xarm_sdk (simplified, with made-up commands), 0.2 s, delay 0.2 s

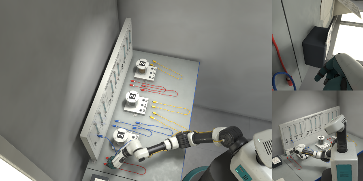R 629 -515 80, 57 -60 -57, 72 69 -1, 12, tips 15 28 125, 15 66 125, 6 43 74, -10 40 66, -22 39 59. Base. Camera 721 25 1762, -26 -46 -85, -86 51 -1
arm.set_servo_cartesian([629.2, -515.0, 80.3, -179.1, 55.3, 134.5])
arm.set_gripper_position(104)
arm.move_thumb(15.3, 27.8, 124.7)
arm.move_index(15.0, 65.7, 125.3)
arm.move_middle(6.2, 43.4, 74.4)
arm.move_ring(-9.9, 40.1, 66.3)
arm.move_little(-21.6, 39.2, 59.4)
base.move(0.0, 0.0, 0.0)

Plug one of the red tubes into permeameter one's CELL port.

arm.set_servo_cartesian([630.7, -512.4, 67.7, -180.0, 55.1, 133.7])
arm.set_gripper_position(106)
arm.move_thumb(15.4, 27.6, 124.7)
arm.move_index(14.9, 66.7, 125.5)
arm.move_middle(6.1, 44.0, 73.8)
arm.move_ring(-9.9, 40.2, 66.5)
arm.move_little(-21.4, 39.1, 59.4)
